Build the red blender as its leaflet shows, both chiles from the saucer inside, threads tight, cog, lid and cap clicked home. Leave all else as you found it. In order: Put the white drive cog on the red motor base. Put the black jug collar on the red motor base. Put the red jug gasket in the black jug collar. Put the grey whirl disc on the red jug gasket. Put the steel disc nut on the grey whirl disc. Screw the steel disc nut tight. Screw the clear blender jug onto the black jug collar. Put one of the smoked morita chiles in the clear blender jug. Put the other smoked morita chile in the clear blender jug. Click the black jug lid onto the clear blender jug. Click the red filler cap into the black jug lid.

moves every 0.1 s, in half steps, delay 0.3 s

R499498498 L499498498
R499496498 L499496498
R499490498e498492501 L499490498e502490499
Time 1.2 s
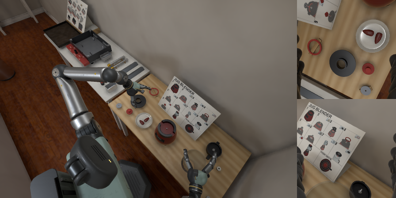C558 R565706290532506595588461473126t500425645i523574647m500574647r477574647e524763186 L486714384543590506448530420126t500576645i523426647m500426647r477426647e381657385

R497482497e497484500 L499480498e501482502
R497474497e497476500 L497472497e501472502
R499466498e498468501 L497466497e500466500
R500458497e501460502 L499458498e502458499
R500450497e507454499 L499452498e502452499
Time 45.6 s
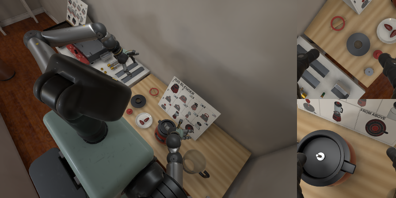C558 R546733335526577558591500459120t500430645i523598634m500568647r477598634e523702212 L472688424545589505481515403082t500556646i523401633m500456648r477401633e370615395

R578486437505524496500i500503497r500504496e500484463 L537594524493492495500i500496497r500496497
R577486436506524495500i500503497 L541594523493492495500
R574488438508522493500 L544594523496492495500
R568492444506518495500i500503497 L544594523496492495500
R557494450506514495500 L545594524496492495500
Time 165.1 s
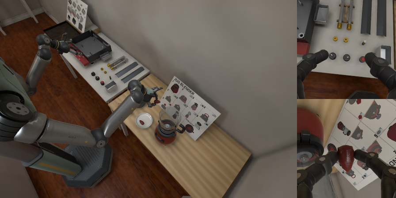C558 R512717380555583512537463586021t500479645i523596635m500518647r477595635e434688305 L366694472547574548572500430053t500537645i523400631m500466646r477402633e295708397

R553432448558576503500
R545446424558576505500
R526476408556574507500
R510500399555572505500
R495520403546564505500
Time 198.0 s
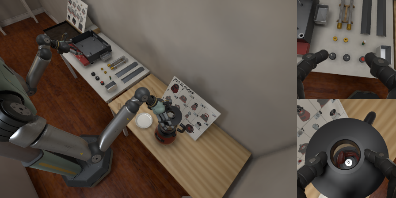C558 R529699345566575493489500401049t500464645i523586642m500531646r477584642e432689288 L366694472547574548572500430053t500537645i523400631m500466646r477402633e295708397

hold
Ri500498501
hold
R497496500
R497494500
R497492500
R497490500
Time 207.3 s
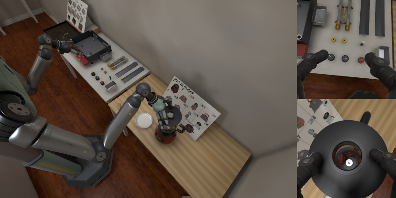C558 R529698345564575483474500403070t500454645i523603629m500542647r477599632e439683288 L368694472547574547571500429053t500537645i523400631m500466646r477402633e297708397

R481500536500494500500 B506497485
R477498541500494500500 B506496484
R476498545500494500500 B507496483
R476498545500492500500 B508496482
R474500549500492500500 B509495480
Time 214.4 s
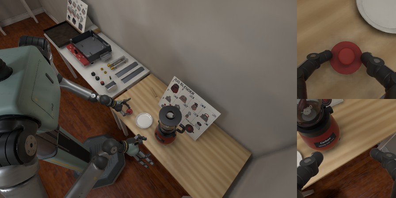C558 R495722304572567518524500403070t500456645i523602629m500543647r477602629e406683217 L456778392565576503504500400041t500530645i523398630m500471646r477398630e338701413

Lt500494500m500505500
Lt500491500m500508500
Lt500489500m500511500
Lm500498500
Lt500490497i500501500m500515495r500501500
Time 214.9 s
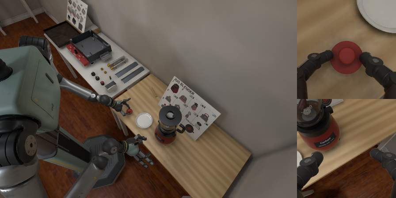C558 R495722304572567518524500403070t500456645i523602629m500543647r477602629e406683217 L456778392565576503504500400036t500527645i523398630m500474646r477398630e338701413

Lt500480491i500503503m500531486r500503503
Lt500474487i500506505m500540479r500506505
L500494500t500479490i500507505m500531486r500507505
L500470500t500485494i500507505m500521492r500507505
L500442497t500488495i500507505m500516495r500507505e489492515
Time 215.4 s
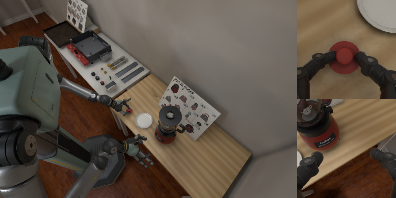C558 R495722304572567518524500403070t500456645i523602629m500543647r477602629e406683217 L456778392565576503504501400023t500521645i523402633m500480645r477402633e338701413

L506416492496500501500t500487495i500507504r500507504e493492517
L515400487494500502500i500506504r500506504e498496510
L522396483494498502500t500486495i500504502m500518493r500504503e510504499
L527396476493498504500t500484494i500504502m500523490r500504502e523510490
L536396471491498505500t500482492m500527487r500501500e537518478
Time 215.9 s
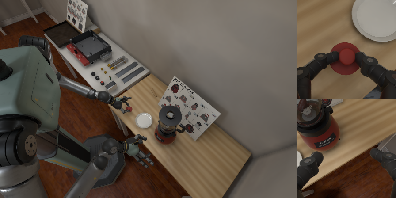C558 R495722304572567518524500403070t500456645i523602629m500543647r477602629e406683217 L458764391564577502504498400019t500520644i523413641m500483645r477413641e336700415

L540400470493498504500t500480491i500503502m500530484r500498499e548524464
L543402468491498502500t500481492i500504502m500529486r500502501e559528449
L546406465491498502500t500484494i500503501m500525489r500502501e568526438
L549408462494498502500t500491497m500517494r500501500e585522445
L552412460497498503500i500502501m500516494r500501500e598514463
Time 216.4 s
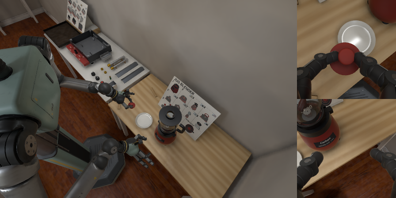C558 R495722304572567518524500403070t500456645i523602629m500543647r477602629e406683217 L467737384562579497506492401018t500519644i523418644m500483645r477414642e344703411

L557414459497498503500t500491497i500502501r500502501e612506485
L561416460498496501500t500489496m500518492r500503501e617496494
L563420456500496500500t500491497m500516494r500503501
L565422456502496499500
L568426454503496497500r500503501
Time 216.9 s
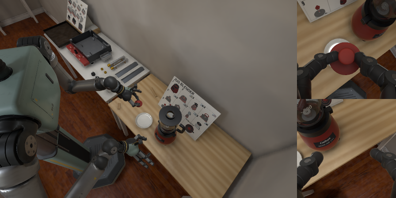C558 R495722304572567518524500403070t500456645i523602629m500543647r477602629e406683217 L482713373560580495509487401019t500519644i523422645m500482645r477418644e367708401

L570430450506496498500r500502501
L573434450507496496500
L577438451507496496500
L579448450507496496500t500489496m500518492
L580458449507496496500
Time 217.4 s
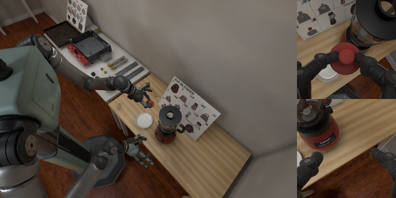C558 R496722304572567518524500403070t500456645i523602629m500543647r477602629e406683216 L501694360561579501513491401019t500519644i523422645m500482645r477422645e400701401

L576474453507496496500t500487495m500522490
L566492461505496496500t500484494m500526488
L547514472503498497500t500482492m500529485
L527528485t500479491m500532483
L509522495500500497500t500477489m500535480
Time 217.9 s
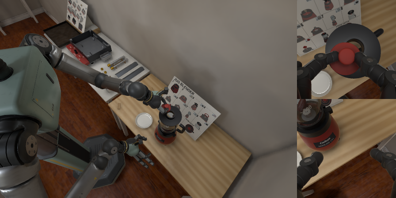C558 R496722304572567518524500403070t500456645i523602629m500543647r477602629e406683216 L523683346563577510517499401019t500519644i523422645m500483645r477423645e426684394

Lt500479490m500532482
Lt500485494i500502501m500524488r500502501
Lt500492497m500515493r500503501
L498500501r500501500
L497504503499500496500
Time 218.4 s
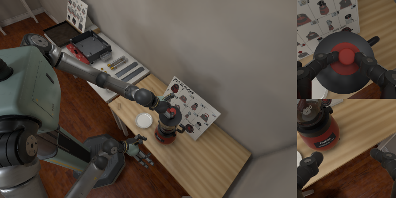C558 R496722304572567518524500403070t500456645i523602629m500543647r477602629e406683216 L528687343564576511518500402018t500519644i523422645m500483645r477423645e430680392

L494508502496500493500i500499499m500516494r500498499
L493510504496500493500
L494508502498500491500
L494508502498500491500
L494510502498500491500
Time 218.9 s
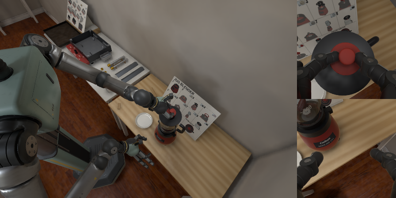C558 R496722304572567518524500403070t500456645i523602629m500543647r477602629e406683216 L528689343566574510518498402019t500520644i523424646m500483645r477424646e429681394

L496508501
L497508503
L498508501
L497510503
L496510501r500499500
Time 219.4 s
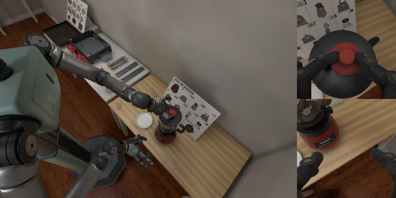C558 R496722304572567518524500403070t500456645i523602629m500543647r477602629e406683216 L528692343570570509518495402019t500520644i523423645m500483645r477423645e427682399

L496508501
L498508501
L498508501m500516493
L496508501
L497498503t500488496i500499500m500521491
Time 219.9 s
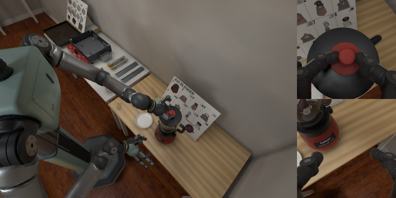C558 R496722304572567518524500403070t500456645i523602629m500543647r477602629e406683216 L528694343570570509518495402019t500520644i523423645m500483645r477422645e426683399

Lt500486495m500524489
L498498501
Lt500485495
Lm500524489
hold
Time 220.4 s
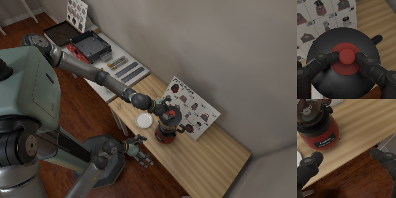C558 R496722304572567518524500403070t500456645i523602629m500543647r477602629e406683216 L528695343570570509518495402018t500520644i523422645m500483645r477422645e426683399

Lt500486496i500501500m500523490r500501500
L497496500t500490497i500502500m500517493
L497490500i500501500
L496486501
L496484501i500499500r500499500
L496486501
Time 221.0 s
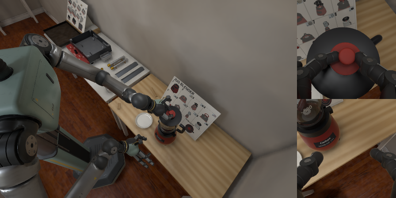C558 R496722304572567518524500403070t500456645i523602629m500543647r477602629e406683216 L528695343570571509518495402019t500520645i523424645m500483645r477423645e426683399

L497486503
L497486503
L498486501
L498490501
hold
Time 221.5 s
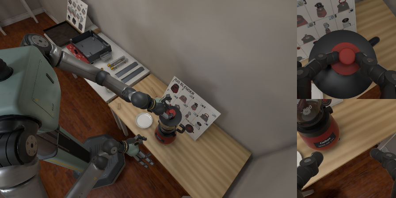C558 R496722304572567518524500403070t500456645i523602629m500543647r477602629e406683216 L528692343570570509517495402019t500520645i523423645m500483645r477422645e427682398

hold
hold
hold
L495498504
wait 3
L485476510
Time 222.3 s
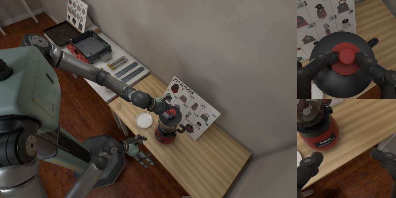C558 R496722304572567518524500403070t500456645i523602629m500543647r477602629e406683216 L528690343570570509517495402019t500520645i523423645m500483645r477422645e427682398

L469460522
L442478540498502501500
L421506556497502503500t500490497
L412530563497500503500t500489496m500519491
L414544562495500504500t500486495m500523489
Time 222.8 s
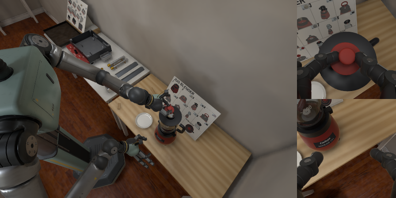C558 R496722304572567518524500403070t500456645i523602629m500543647r477602629e406683216 L524685346570570509517495402019t500520645i523423645m500483645r477422645e427683400

L418556558497500505500t500483493m500526487
L421562553498500504500t500480492m500529485
L426566552498500504500t500482493m500528486
L427572550498502504500t500488496i500502501m500520492r500502501
L432572546497502503500t500490497i500501500m500517493
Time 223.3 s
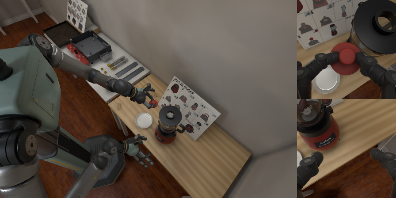C558 R495722304572567518524500403070t500456645i523602629m500543647r477602629e406683216 L502696362568573505516492402018t500520645i523423645m500484644r477422645e407695413

L430578545r500501500
L435582544i500499500r500499499
L440584541e439468577
L442586537e460454582
L444590536502498499500e475450575
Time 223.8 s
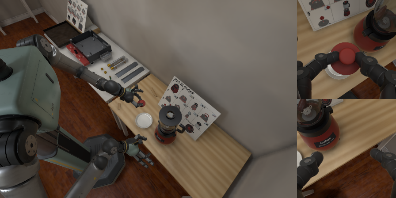C558 R495722304572567518524500403070t500456645i523602629m500543647r477602629e406683216 L483716375566575503516491402019t500520645i523424646m500484645r477424646e381699427

L447592533500498497500e477464549
L447594530502500496500
L451596526503500495500
L456598525
L462596523502498496500e480508489
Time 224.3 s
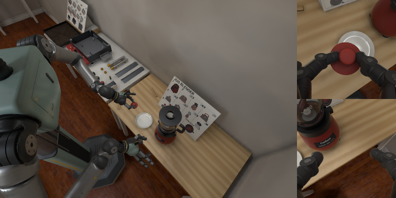C558 R496722304572567518524500403070t500456645i523602629m500543647r477602629e406683216 L468741385567574504516491402019t500520645i523423646m500484645r477423645e370688446

L466594519503498495500e487512485
L475582511t500488496i500500499m500519492e493516480
L482570507502500499500t500490496m500517493e494516478
L490552506502500499500t500487495m500521491e499514480
L491536502t500488496m500519492r500501500e501512486
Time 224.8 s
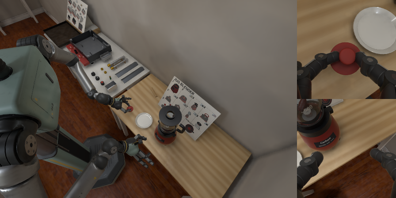C558 R495722304572567518524500403070t500456645i523602629m500543647r477602629e406683216 L458767391571571507517493402019t500520645i523423646m500484645r477423645e363689446

L496518501t500490497m500517493e502506493
hold
Lr500499500
hold
hold
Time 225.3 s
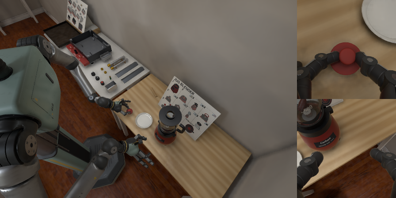C558 R495722304572567518524500403070t500456645i523602629m500543647r477602629e406683217 L456778392571570507517493402019t500520645i523423645m500484645r477424645e362692441

hold
L499498498
L500498497
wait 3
L498500501
L497502500
L497502500
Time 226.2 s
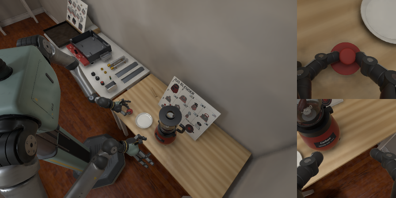C558 R495722304572567518524500403070t500456645i523602629m500543647r477602629e406683217 L457778391571570507517493402019t500520645i523423645m500484645r477422645e362693441

L497504500
L498504501
L497498500t500487495i500499500m500520491
Lt500485494m500522489
Lt500484494m500523489
hold
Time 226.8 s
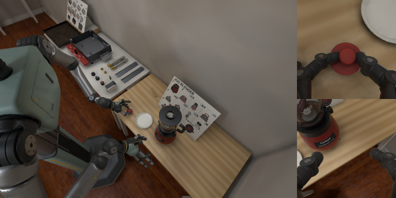C558 R495722304572567518524500403070t500456645i523602629m500543647r477602629e406683217 L457778391571570507517493402019t500520645i523423645m500484645r477422645e362693441

hold
hold
R498472507 Lt500488496m500519492
R501446520 L500496500t500495499m500507498
R508430543500506503500 Lt500501500m500500501
